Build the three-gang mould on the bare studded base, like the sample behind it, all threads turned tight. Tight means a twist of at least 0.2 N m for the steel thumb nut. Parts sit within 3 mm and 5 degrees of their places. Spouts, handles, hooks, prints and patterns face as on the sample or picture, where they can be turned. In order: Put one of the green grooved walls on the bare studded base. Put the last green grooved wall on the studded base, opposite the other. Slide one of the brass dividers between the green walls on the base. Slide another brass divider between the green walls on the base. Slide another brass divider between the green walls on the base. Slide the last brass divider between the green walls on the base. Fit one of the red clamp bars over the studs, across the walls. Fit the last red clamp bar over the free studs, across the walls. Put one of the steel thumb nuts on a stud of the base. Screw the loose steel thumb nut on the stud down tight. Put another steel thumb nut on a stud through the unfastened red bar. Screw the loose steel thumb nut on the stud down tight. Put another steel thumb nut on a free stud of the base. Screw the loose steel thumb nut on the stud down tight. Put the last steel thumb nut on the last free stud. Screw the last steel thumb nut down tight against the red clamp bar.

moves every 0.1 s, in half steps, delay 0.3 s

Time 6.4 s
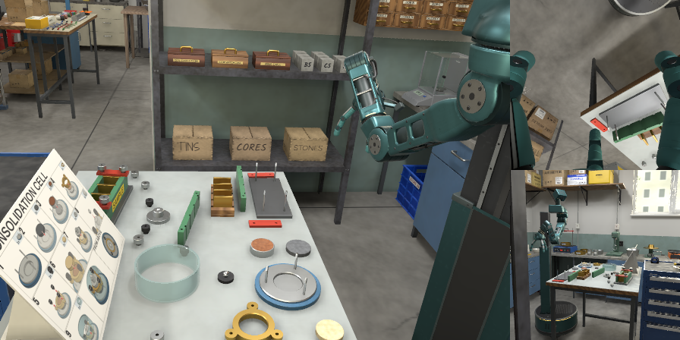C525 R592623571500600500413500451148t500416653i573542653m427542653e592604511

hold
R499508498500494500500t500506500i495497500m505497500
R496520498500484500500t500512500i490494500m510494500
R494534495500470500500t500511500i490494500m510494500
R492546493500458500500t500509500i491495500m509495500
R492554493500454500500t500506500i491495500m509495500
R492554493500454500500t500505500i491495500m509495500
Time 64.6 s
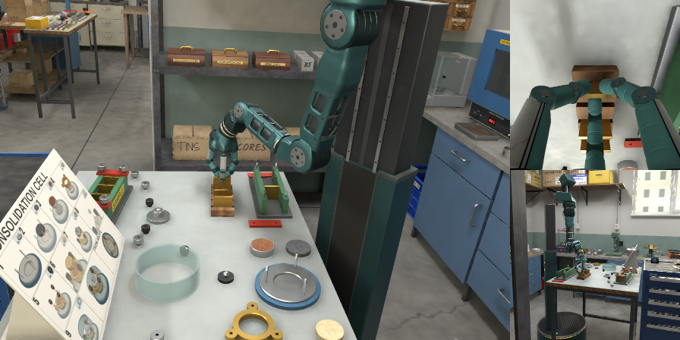C525 R483664573500600500590500456013t500486653i513507653m487507654e542616516

Rt500507497i491495495m509495496
Rt500519490i477487483m524486484
Rt500528482i467481469m536479470
Rt500526482i465480465m539478465
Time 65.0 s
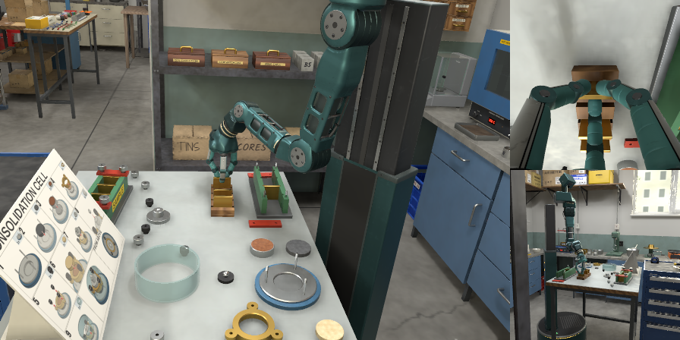C525 R483664573500600500590500456011t500485653i509505654m485508653e542616516

hold
hold
hold
hold
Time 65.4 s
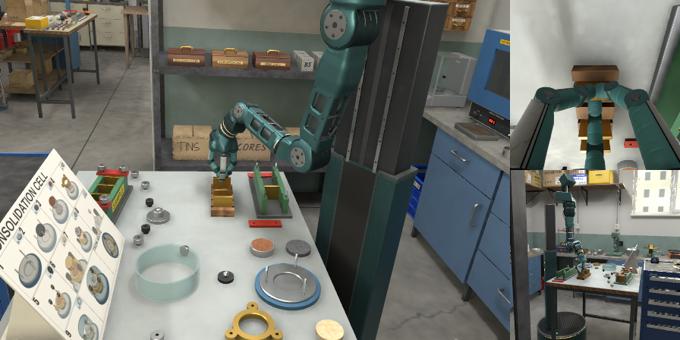C525 R483664573500600500590500456002t500494649i505503651m487508653e542616516

hold
R498496501
hold
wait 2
R501476502
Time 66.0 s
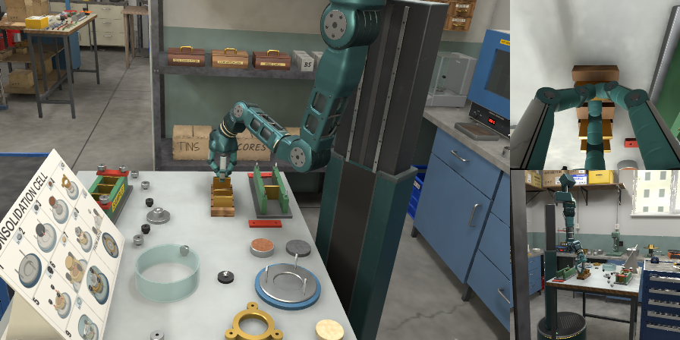C525 R483664573500600500590500456001t500494649i505503651m487508653e542616516

R501452502
R503434500
R510430500
R532432503500498500500
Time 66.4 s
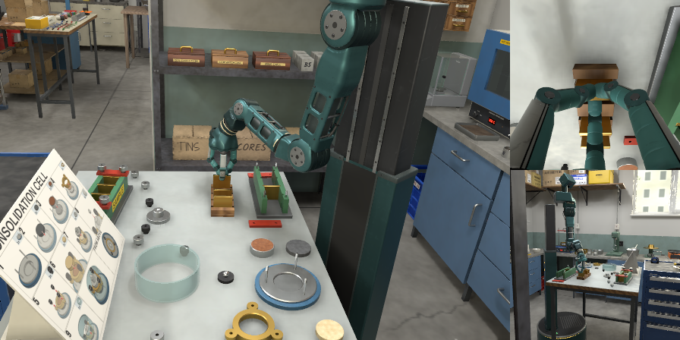C525 R483661573500600500590500456001t500494649i505503651m487508653e542616516

R558438506
R583446506
R600454509499498498500
R603472509500496500500
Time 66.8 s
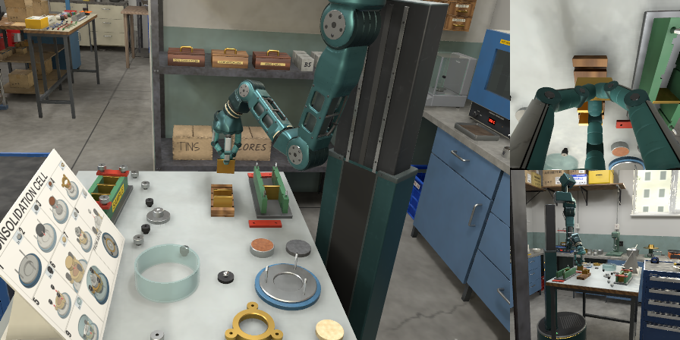C525 R488646574499600500590501457001t500494649i505503651m487508653e541615518

R600488509
R589502507500498500500
R572512508500498500500
R546530505500498500500
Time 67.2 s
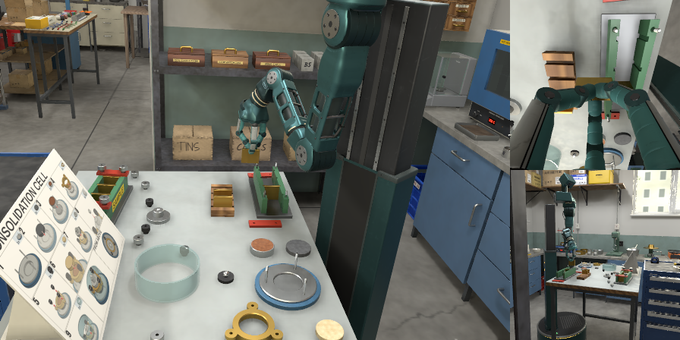C525 R508638575498600501591502458001t500494649i505503651m487508653e547616517

R525544503
R510544500
R502536499500500500500
R500520500
